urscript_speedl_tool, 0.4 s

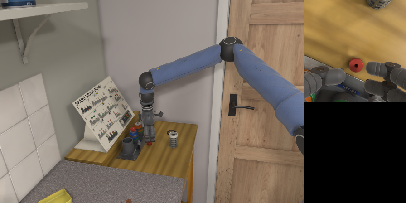R -50 749 1194, 0 100 0, 12 0 -99, 29, tips 0 -27 159, 15 25 160, -15 25 160. Base. Camera 795, -2 40 92, 100 4 0

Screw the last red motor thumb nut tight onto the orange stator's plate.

speedl(in_tool([0.002, 0.001, 0.024, 0.01, 0.00, -0.02]), a=5)
rq_move(207)
set_thumb([0.000, 0.000, 0.000])
set_index([0.000, 0.000, 0.000])
set_middle([0.000, 0.000, 0.000])
set_base([0.000, 0.000, 0.000])
